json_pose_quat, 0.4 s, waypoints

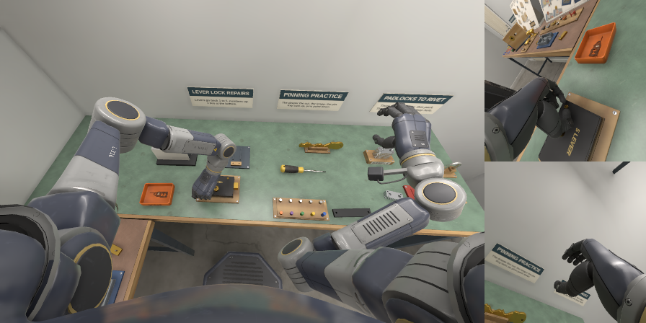R 479 -358 354, 77 -4 -64, 64 -3 77, 50, tips 15 14 124, 21 79 126, 4 79 125, -12 80 122, -28 82 109. L 387 168 32, 0 0 -100, 79 -61 0, 6, tips 18 -32 106, 19 -62 108, 7 -44 71, -10 -41 62, -22 -40 57. Base. Head 3 58. Camera 103 4 739, 53 3 -85, 5 -100 0
{"right": {"position": [0.479, -0.358, 0.354], "rotation": [0.308, 0.658, 0.623, 0.290], "gripper": 0.050, "thumb": [0.015, 0.014, 0.124], "index": [0.021, 0.079, 0.126], "middle": [0.004, 0.079, 0.125], "ring": [-0.012, 0.080, 0.122], "little": [-0.028, 0.082, 0.109]}, "left": {"position": [0.387, 0.168, 0.032], "rotation": [0.000, 0.898, 0.440, -0.001], "gripper": 0.006, "thumb": [0.018, -0.032, 0.106], "index": [0.019, -0.062, 0.108], "middle": [0.007, -0.044, 0.071], "ring": [-0.010, -0.041, 0.062], "little": [-0.022, -0.040, 0.057]}, "base": [0.000, 0.000, 0.000], "head": [0.055, 1.012]}

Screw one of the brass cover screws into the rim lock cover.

{"right": {"index": [0.021, 0.080, 0.126], "little": [-0.027, 0.082, 0.109]}, "left": {"position": [0.387, 0.168, 0.035], "rotation": [0.001, 0.897, 0.441, -0.002], "index": [0.018, -0.062, 0.108], "middle": [0.007, -0.044, 0.072], "ring": [-0.010, -0.041, 0.064], "little": [-0.021, -0.039, 0.058]}}
